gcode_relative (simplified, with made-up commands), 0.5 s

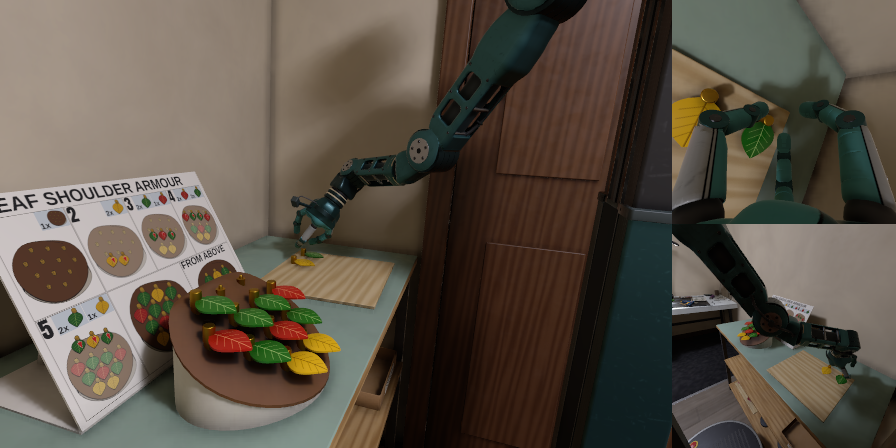R 616 -205 61, 63 -21 -74, 8 -94 33, 43, tips 0 -30 153, 25 15 153, -26 15 152. Base. Camera 99 794 356, 38 -90 -22, -92 -40 5

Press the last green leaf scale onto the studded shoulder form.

G91 G1 X-0.2 Y0.1 Z-4.2 A0.1 B0.0 C-0.2 S40.2
M100 (thumb) 0.0 3.4 0.8
M100 (index) -2.2 -1.0 0.0
M100 (middle) 1.5 -1.1 0.5
